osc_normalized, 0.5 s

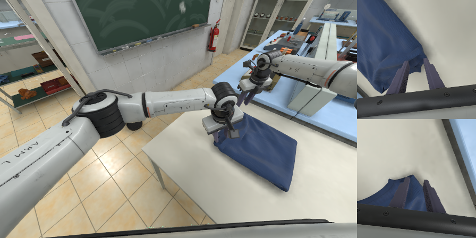R 640 -389 895, 18 -8 -98, 17 -98 11, 36. L 431 -209 888, 12 -28 -95, -21 93 -30, 38. Base. Head -3 48. Camera 149 -4 1333, 67 -4 -74, -5 -100 0

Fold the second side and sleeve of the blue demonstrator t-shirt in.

[0.017, -0.009, -0.036, 0.033, 0.053, 0.521, 0.44, -0.020, 0.029, -0.048, -0.056, 0.095, 0.447, 0.45, 0.000, 0.000, 0.000, 0.000, 0.000]
